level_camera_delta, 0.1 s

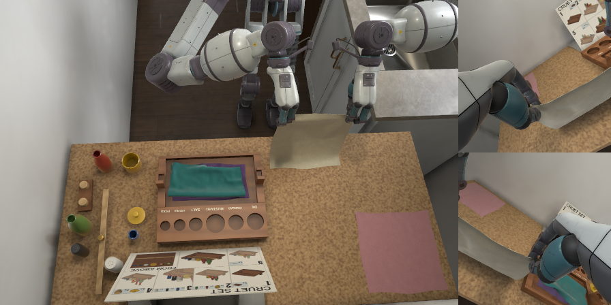R 206 997 570, 3 98 -18, 9 -19 -98, 0, tips 21 51 150, 29 68 153, 6 68 152. L 423 997 578, 0 98 -19, -1 19 98, 0, tips 21 -50 152, 29 -67 154, 6 -65 153. Base. Camera 1214, 3 91 41, 100 -3 0

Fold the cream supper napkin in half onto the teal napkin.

R498475498504501501501t501502499i500496499 L498474497504498500500t501497499i501504498m500500500 B500500500
